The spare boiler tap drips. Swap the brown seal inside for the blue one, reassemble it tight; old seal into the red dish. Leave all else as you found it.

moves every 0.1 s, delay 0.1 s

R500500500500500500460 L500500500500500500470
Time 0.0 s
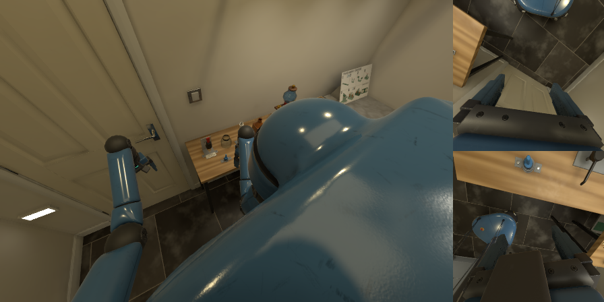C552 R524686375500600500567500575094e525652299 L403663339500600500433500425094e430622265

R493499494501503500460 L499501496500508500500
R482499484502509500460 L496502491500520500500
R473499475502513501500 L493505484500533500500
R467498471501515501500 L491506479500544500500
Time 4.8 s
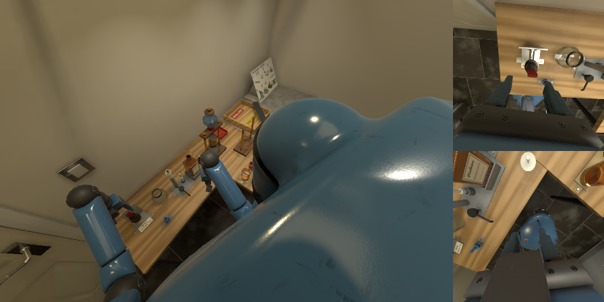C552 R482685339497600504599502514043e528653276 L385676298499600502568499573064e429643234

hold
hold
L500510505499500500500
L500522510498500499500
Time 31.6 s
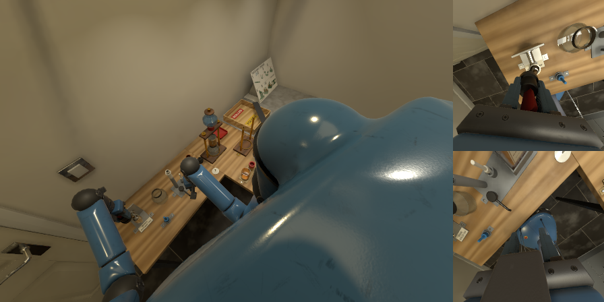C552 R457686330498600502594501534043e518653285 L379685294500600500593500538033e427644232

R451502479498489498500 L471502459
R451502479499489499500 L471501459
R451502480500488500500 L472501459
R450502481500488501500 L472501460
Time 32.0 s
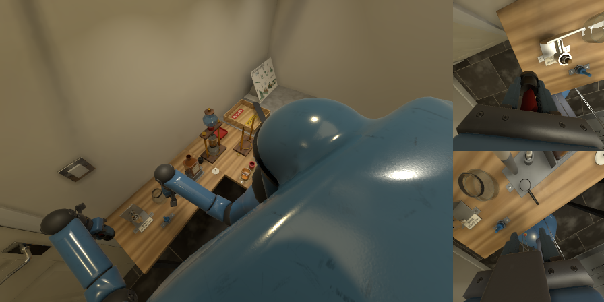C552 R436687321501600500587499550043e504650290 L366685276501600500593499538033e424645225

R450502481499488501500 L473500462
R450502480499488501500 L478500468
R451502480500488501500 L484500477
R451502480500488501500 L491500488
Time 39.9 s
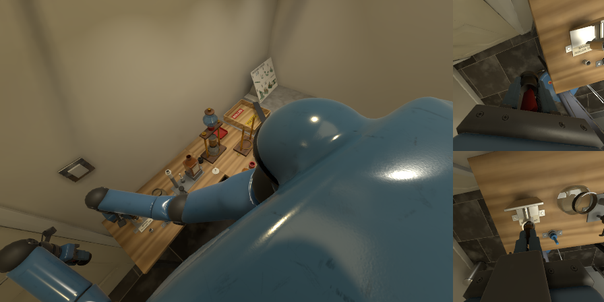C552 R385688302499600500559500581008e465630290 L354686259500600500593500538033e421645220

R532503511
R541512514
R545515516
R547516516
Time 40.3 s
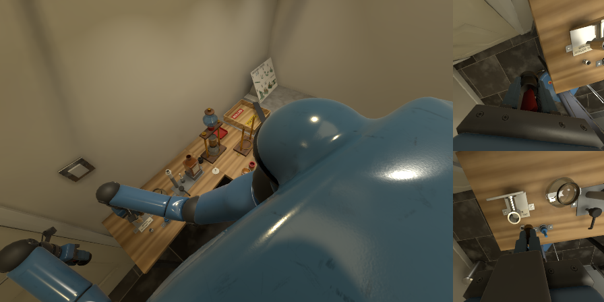C552 R400690306500600500559500580008e481641290 L354686259501600500593500538033e421645220

R547517515
R544521514
R541525514
R537530513
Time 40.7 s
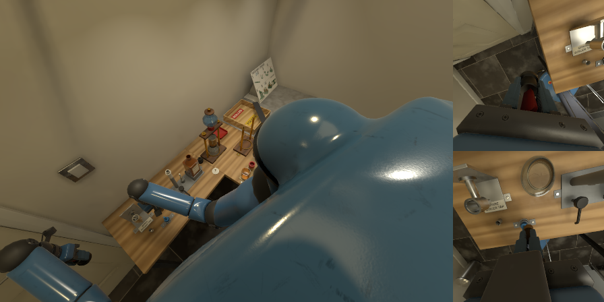C552 R420698313500600500559500580008e498649290 L354686259500600500593500538033e420645220

R534533512
R527528509
R519520506
R510510503
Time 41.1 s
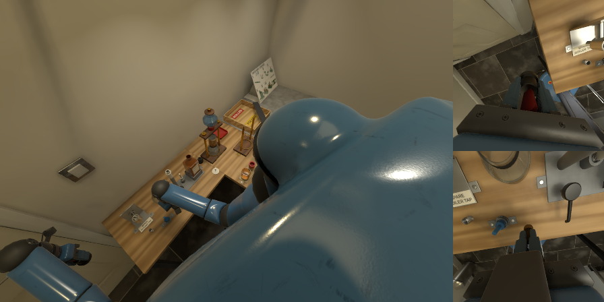C552 R432710317500600500559500580008e507651288 L354686259500600500593500538033e421645220

hold
hold
R500507500 L500500500
R500513500
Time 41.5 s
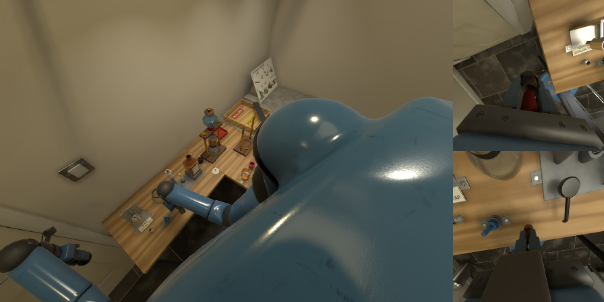C552 R435713318500600500559500580008e509652288 L354686259500600500593500538033e421645220

R500513500
R500509500
R500504500
hold
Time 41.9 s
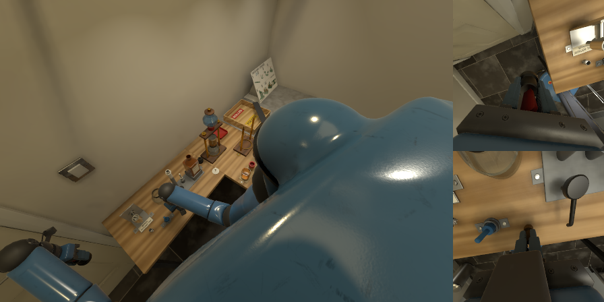C552 R435718318500600500559500580008e508652288 L354686259500600499593500538033e421645220

hold
R500504500500500500536
hold
hold
hold
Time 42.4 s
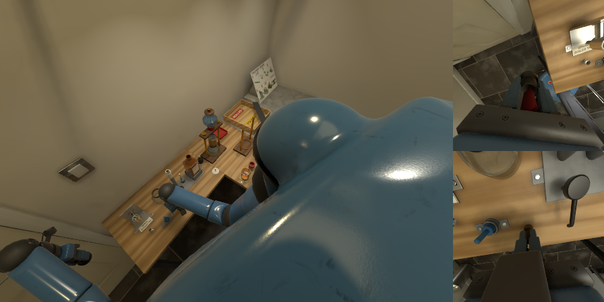C552 R434718318500600500559500580008e508652288 L354686259500600500593500538033e420645220

hold
hold
hold
hold
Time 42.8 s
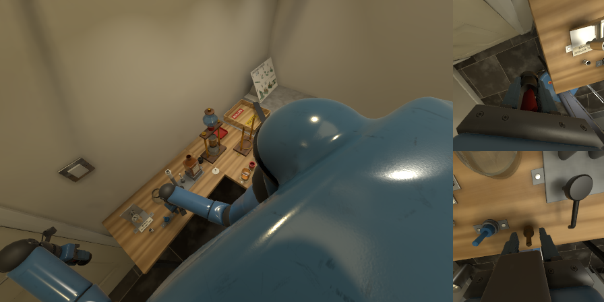C552 R435719318500600500559500580044e509652288 L354686259500600499593500538033e421645220

R501497500
R500485500
R499472499
R493471494
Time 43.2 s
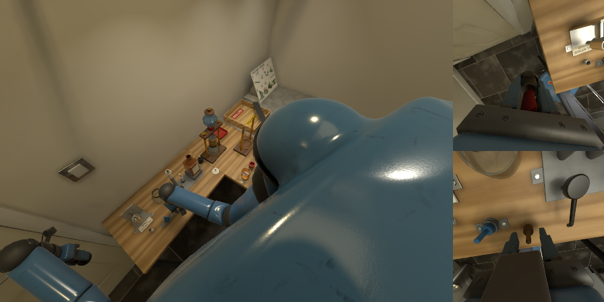C552 R435715318500600500559500580044e509652288 L354686259500600500593500538033e421645220

R486479488
R475488479
R466496471
R467500473
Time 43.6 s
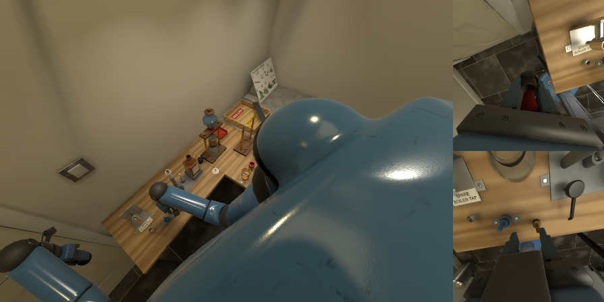C552 R426707311500600500559500580044e501650288 L354686259500600499593500538033e420645220

R475500480
R487500489
hold
hold
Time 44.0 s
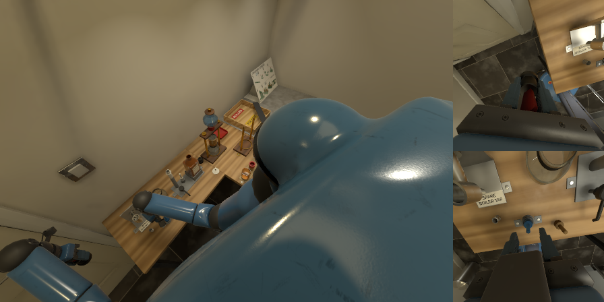C552 R417707304500600500559499580044e496648287 L354686259501600500593500538033e421645220

hold
hold
hold
R500510500
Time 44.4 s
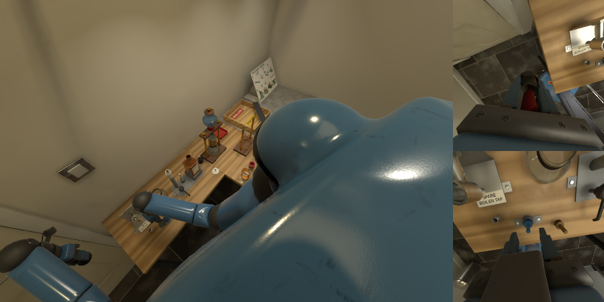C552 R417707304500600500559500580044e495648287 L354686259500600499593500538033e421645220

R500520499
R500523499
R500520500
R501511500
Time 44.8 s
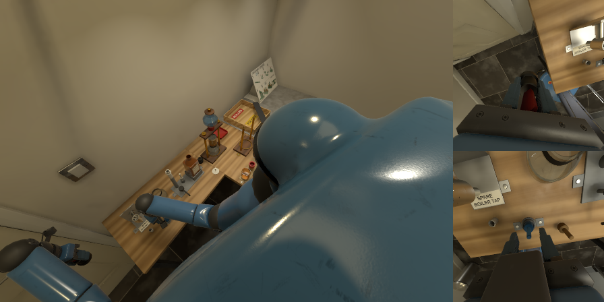C552 R417714304500600500559500580044e495648287 L354686259500600500593500538033e421645220

R500503500
hold
hold
R501499500500500500460
R501500500500500500460
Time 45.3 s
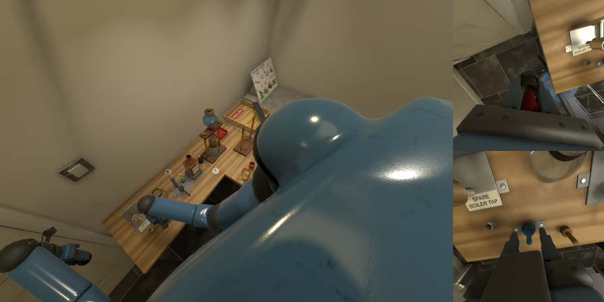C552 R417717304500600500559500580044e495648287 L354686259500600500593500538033e421645220

R500500500500500500460
hold
hold
hold
R501500500500500500461
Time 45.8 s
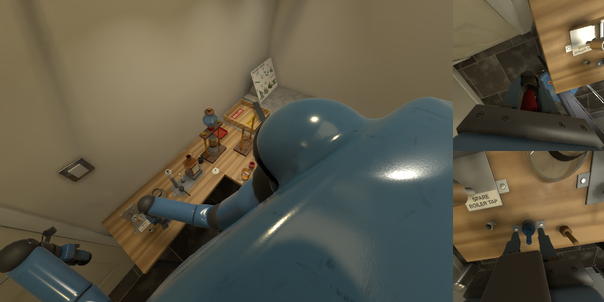C552 R417717304500600500559500580032e495648287 L354686259500600500593500538033e421645220

hold
hold
hold
R500497500
R499486500
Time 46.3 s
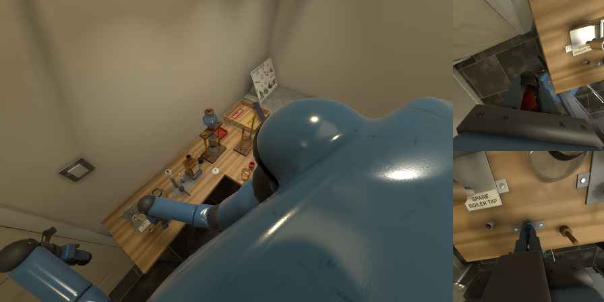C552 R418717304500600500559500580008e495648287 L354686259500600500593500538033e421645220

R497474500
R486467498
R473465497
R464464497
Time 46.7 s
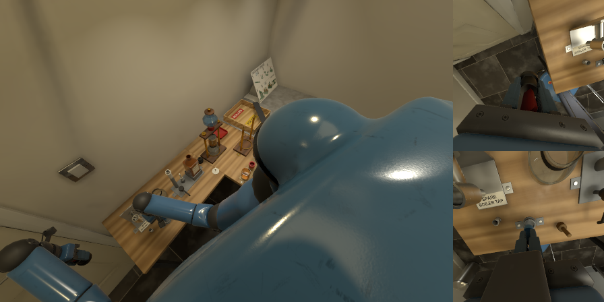C552 R415708304500600500559500580008e493647287 L354686259500600499593500538033e421645220

R460466497
R457471497
R455477496
R462486496
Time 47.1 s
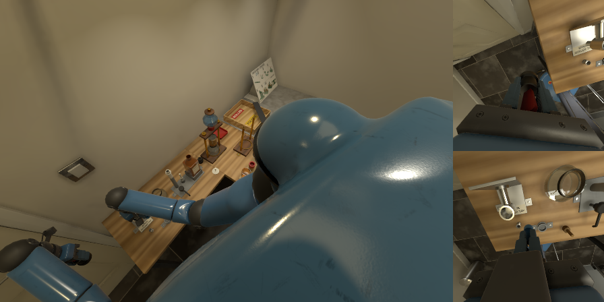C552 R398693303501600500559500580008e476638289 L354686259500600499593500538033e421645220

R471495497
R485499499
R496499500
hold
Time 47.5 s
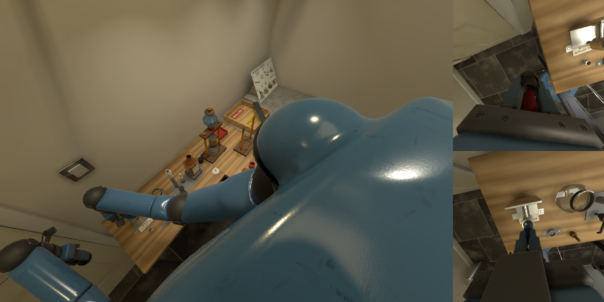C552 R385690301500600500559500580008e464628290 L354686259500600500593500538033e421645220

R501500500
R500502500
R500510500
R501518499
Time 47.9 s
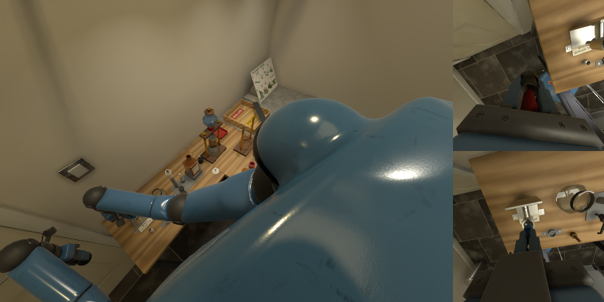C552 R384690301500600500559500580008e463628290 L354686259500600499593500538033e421645220

R501520499
R500518500
R501517500
R501521500
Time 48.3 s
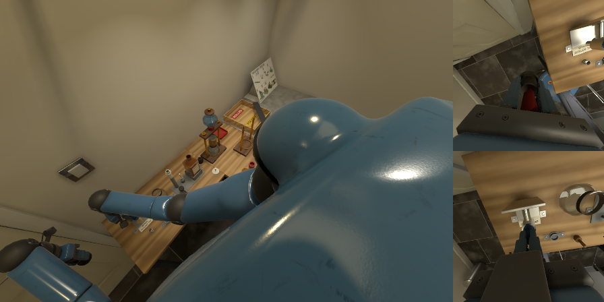C552 R384697302500600500559500580008e462627290 L353686259500600500593500538033e420645220

R501524500
R501523500
R501517500
hold
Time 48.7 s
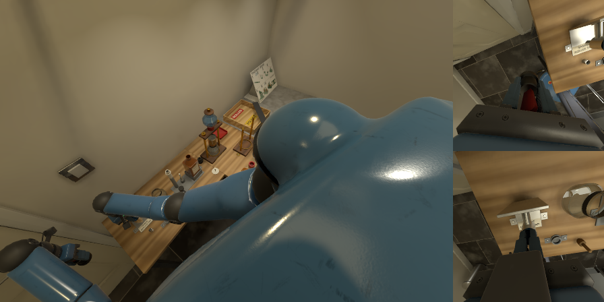C552 R383702302500600500559500580008e459626291 L353686259500600500593500538033e419645220

hold
hold
R501507500
R501500500
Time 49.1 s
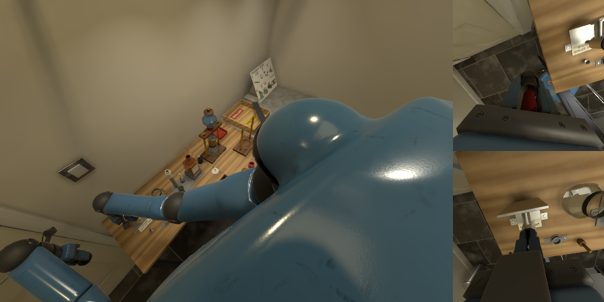C552 R383702302500600500559500580008e459626291 L353686259500600500593500538033e419645220

R501499500
R501498500
hold
hold
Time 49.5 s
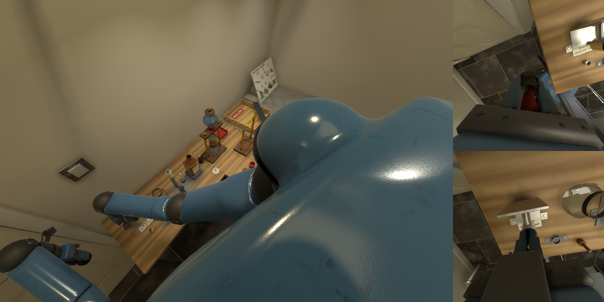C552 R385702301500600500559500580008e463627290 L354686259500600499593500538033e421645220

R501498500500500500524
hold
hold
hold
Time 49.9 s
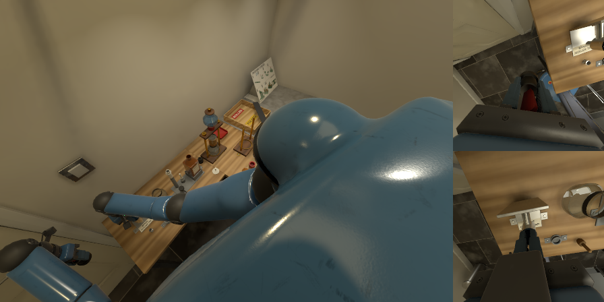C552 R385702301500600500559500580022e463627290 L354686259500600500593500538033e421645220

hold
hold
R500498500
R500486499
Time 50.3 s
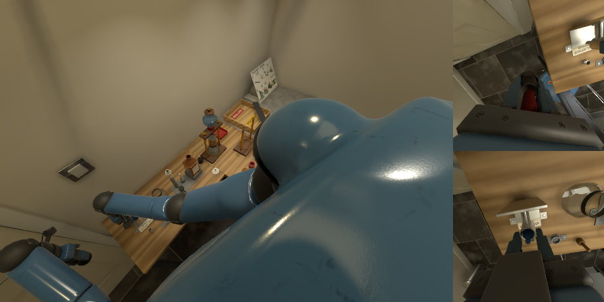C552 R385701301500600500559500580032e462627290 L354686259500600500593500538033e421645220

R502475498
R510477493
R520488487
R524508483
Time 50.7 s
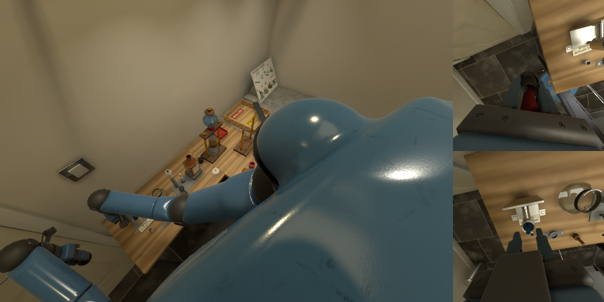C552 R388693299500600500559500580032e469633288 L354686259501600499593500538033e421645220

R524528482
R521542485
R516546488
R511541493
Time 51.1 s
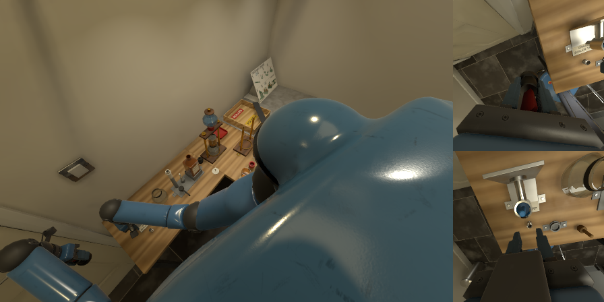C552 R397706292500600500559500580032e476639285 L354686259500600500593500538033e420645220

R505531497
R502517499
hold
hold
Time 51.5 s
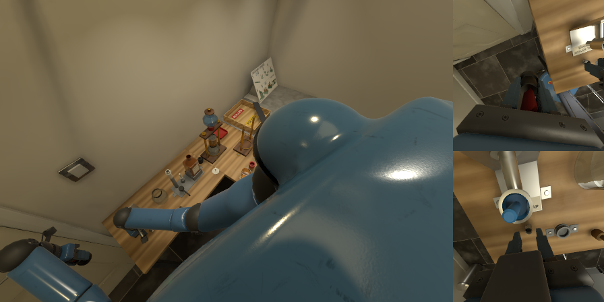C552 R399717291500600500559500580032e476639285 L354686259500600499593500538033e421645220

hold
hold
R500507500
R500515500
R500516500
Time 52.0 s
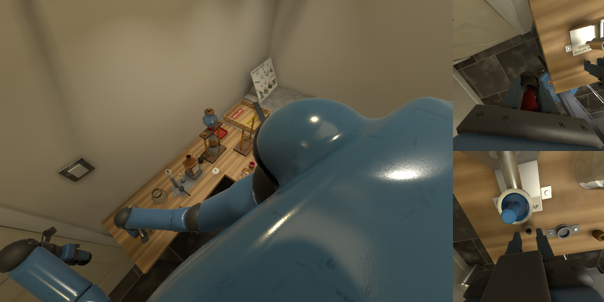C552 R399719291500600500559500580032e475638285 L354686259500600500593500538033e421645220

R499513500
R500507500
hold
hold
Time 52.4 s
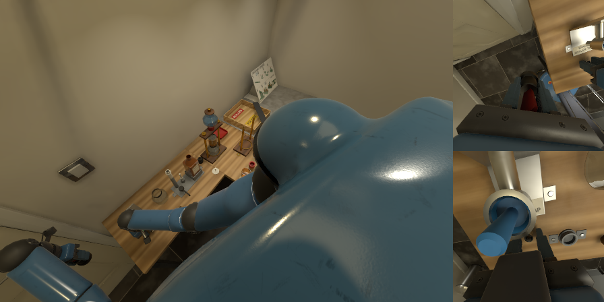C552 R399724291500600500559500580032e474637285 L354686259500600500593500538033e421645220

R500500500
hold
R500500500500500500468
hold
hold
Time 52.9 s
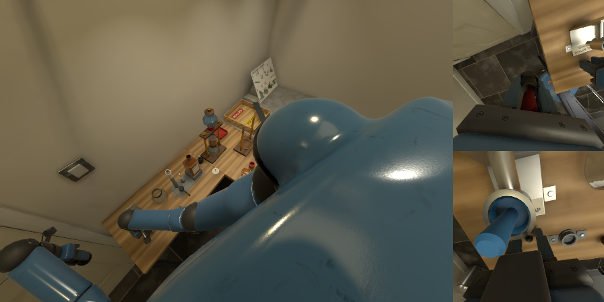C552 R399724291500600500559500580024e474637285 L354686259500600500593500538033e421645220

hold
hold
hold
R500492500
R500480500
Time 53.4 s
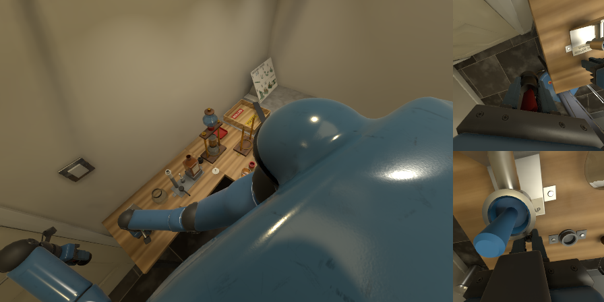C552 R399724291500600500559500580016e474637285 L354686259500600500593500538033e421645220

R500470500
R500464500
R496459503
R490453508
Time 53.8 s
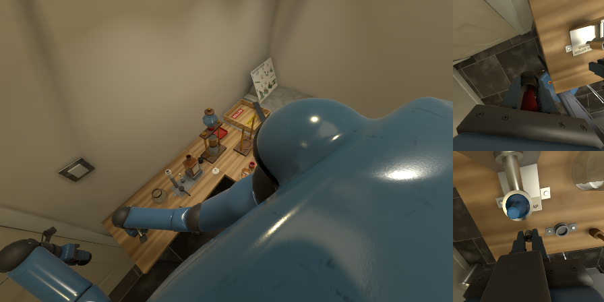C552 R399710291500600500559500580016e477640285 L354686259500600500593500538033e421645220

R483452512
R478458515
R476471517
R476486518
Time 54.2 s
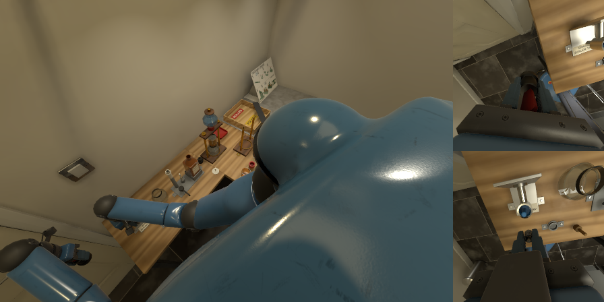C552 R392692296500600500559500580016e471635287 L354686259500600500593500538033e421645220

R482496514
R492499506
hold
hold
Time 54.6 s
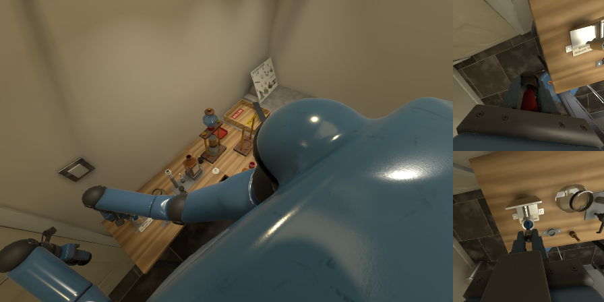C552 R385689301501600500559500580016e464629290 L354686259500600499593500538033e421645220

hold
hold
R499507500
R499514500
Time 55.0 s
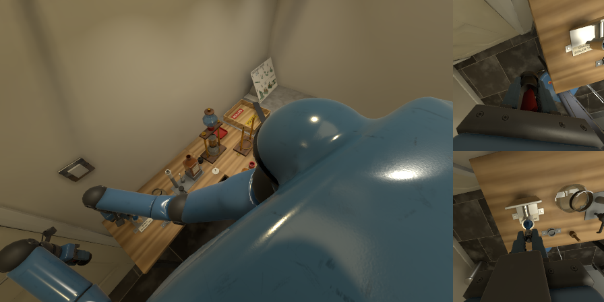C552 R385689302500600500559500580016e463628290 L354686259500600500593500538033e421645220

R500515500
R500514500
R500514500
R500514500
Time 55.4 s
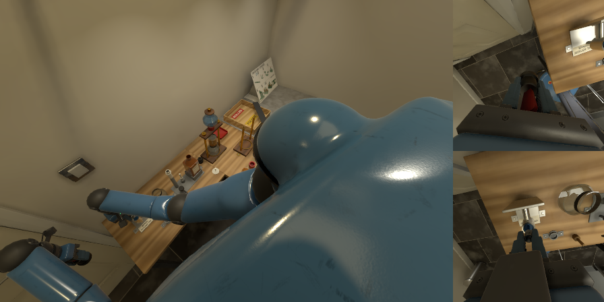C552 R385696301500600500559500580016e463628290 L354686259500600499593500538033e421645220

R500514500
R500513500
R500508500
hold
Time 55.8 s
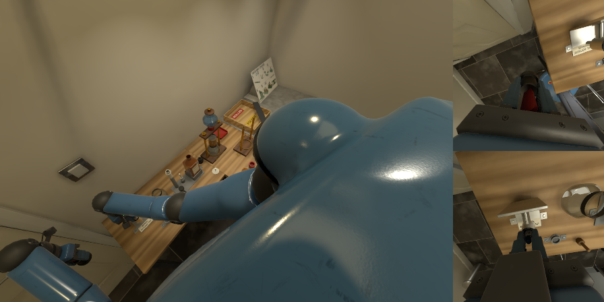C552 R384702302500600500559500580016e462627290 L354686259500600500593500538033e421645220

hold
hold
R501502499500500500523
hold
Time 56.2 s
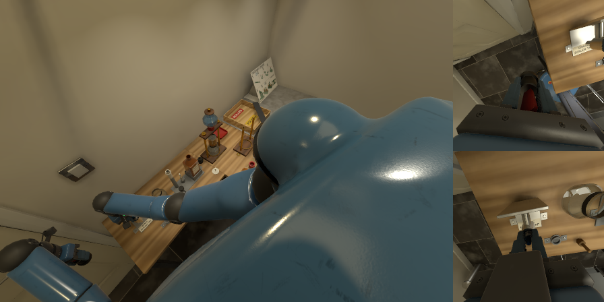C552 R384702302500600500559500580016e461626290 L354686259500600500593500538033e421645220

hold
hold
hold
hold
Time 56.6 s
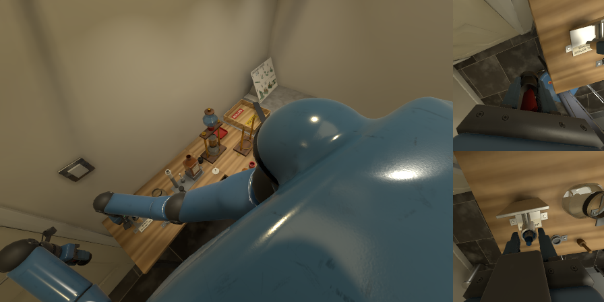C552 R385702301500600500559500580039e462627290 L354686259500600499593500538033e421645220

R500497500
R500485500
R502472501
R514472505501498502500
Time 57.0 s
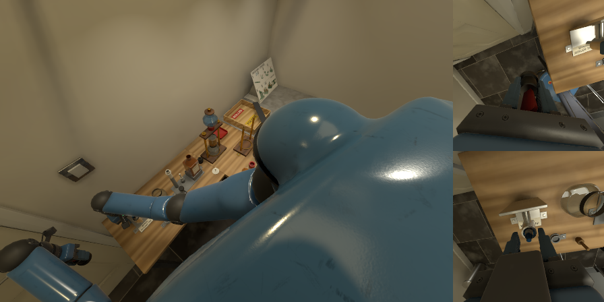C552 R385696301500600500559500580039e464628290 L354686259500600500593500538033e421645220

R527479510502496505500 L502499502
R540491515503495507500 L511499514500502501500
R548500518504494508500 L520499527500505501500
R551507519505494507500 L528499538500508500500
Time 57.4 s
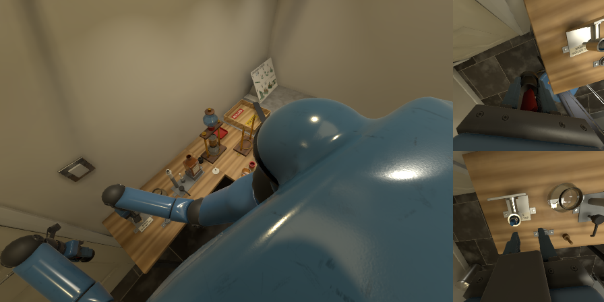C552 R398691306491600503554502584039e478639290 L357686263500600500593500536033e422645221

R549510519505494507500 L532499544501509500500
R544515516504495506500 L533499547501509500500
R540519514503496505500 L533499547500509500500
R537522512503496505500 L533499546500509499500
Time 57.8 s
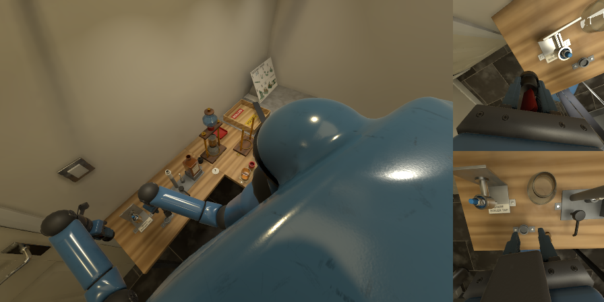C552 R418696313481598509547502588039e502650287 L371686282499600500597501523033e426645226

R534523511503496504500 L531501544501509499500
R529520510503497503500 L525505536501507500500
R523516507503498503500 L518509524500505500500
R513509503 L509507512500503500500
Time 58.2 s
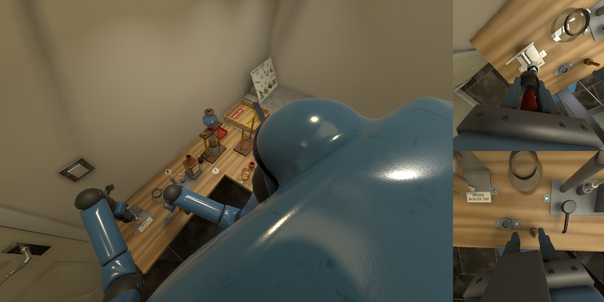C552 R433706318474596512542500591039e522654282 L384688300500600499599500510033e429643236

L502502503
hold
R499500500
hold
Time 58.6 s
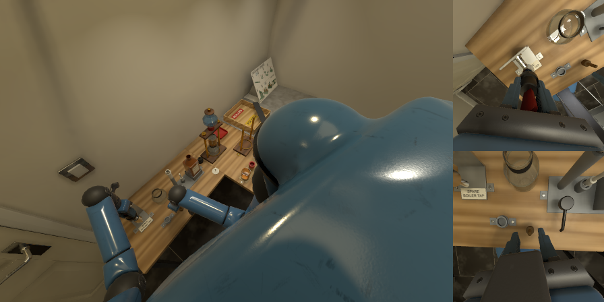C552 R434707318473596512542500591039e524654282 L385688302500600500600500509033e430642237

hold
R501499501
R501499501
hold
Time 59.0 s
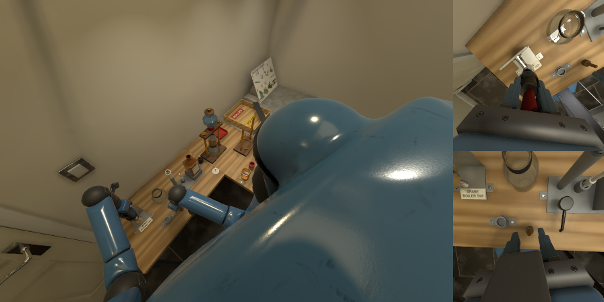C552 R434706319473596512542500591039e524654281 L384688301500600500600500509033e429642236

hold
L500504500
L500509500
L501516500
